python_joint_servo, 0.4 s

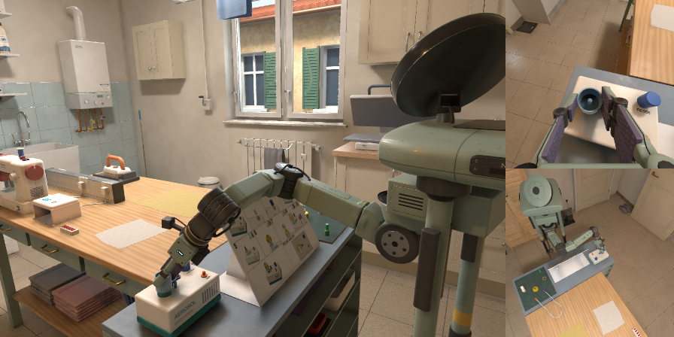R joints -7 106 -82 106 -112 90 83, 580 497 937, 55 32 -77, 50 -86 0, 38. Torso joints 574. Base. Camera -123 808 1382, 73 -64 -24, -66 -75 -3
arm.servo_j([-0.129, 1.842, -1.423, 1.843, -1.951, 1.562, 1.455])
arm.gripper.move(0.038)
torso.move(0.574)
base.move(0.000, 0.000, 0.000)

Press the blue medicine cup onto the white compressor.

arm.servo_j([-0.129, 1.841, -1.423, 1.843, -1.952, 1.563, 1.455])
arm.gripper.move(0.051)
